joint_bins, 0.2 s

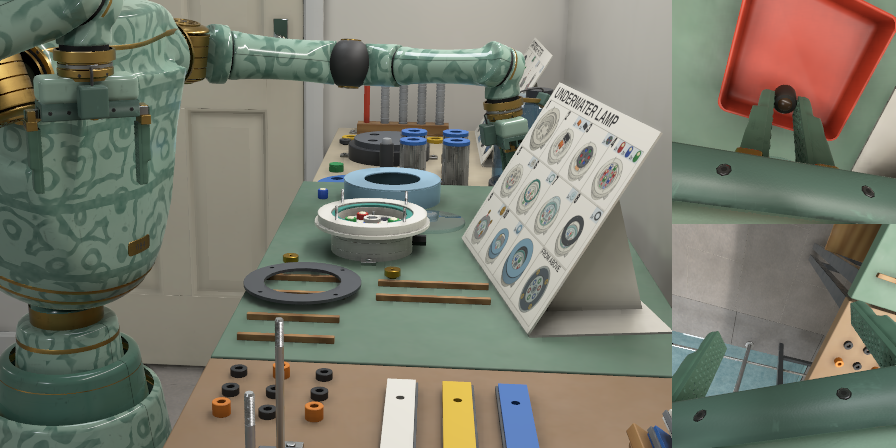R joints 125 83 -84 127 -127 144 -147, 358 -371 1037, -1 0 -100, 67 75 -1, 110. L joints 94 42 -75 52 107 -102 -108, 671 424 886, 16 4 -99, 52 -85 5, 18. Torso joints 232. Base. Camera 1089 -1316 1319, -39 88 -28, 91 40 0

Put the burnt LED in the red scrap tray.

128 128 128 128 128 128 128 255 130 125 125 122 130 128 211 20 128 128 128 128
